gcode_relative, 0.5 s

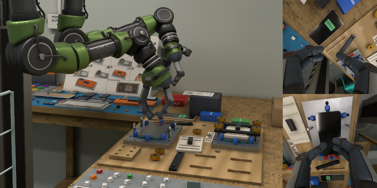R 370 99 78, 0 0 -100, -100 -1 0, 14, tips 0 -16 146, 12 15 147, -12 15 147. L 366 341 129, 0 0 -100, 68 -73 0, 28, tips 0 23 129, 12 -22 130, -12 -22 130. Base. Camera 669 -1224 411, -25 95 -20, 97 26 3

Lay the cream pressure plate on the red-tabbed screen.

T1 G91 G1 X66.2 Y-29.5 Z-2.8 A0.0 B0.1 C2.4 S22.0
T1 M100 (index) 0.0 1.2 0.0
T1 M100 (middle) 0.0 1.0 0.0
T2 G91 G1 X0.0 Y0.0 Z0.0 A0.0 B0.0 C0.0 S28.8
